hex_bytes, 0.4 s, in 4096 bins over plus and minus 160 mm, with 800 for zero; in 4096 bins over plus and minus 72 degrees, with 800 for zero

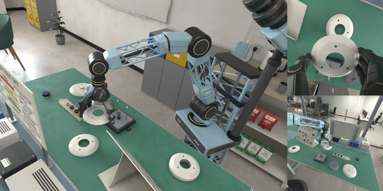R -153 667 759, -1 100 -1, -89 0 45, 144, tips 0 -85 177, 30 76 179, 0 83 178, -30 77 179. Base. Camera 826, 7 57 82, 99 -12 0

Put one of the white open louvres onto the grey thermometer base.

2D670371B7FE80194E260800800800800800800800800800800800800800800800
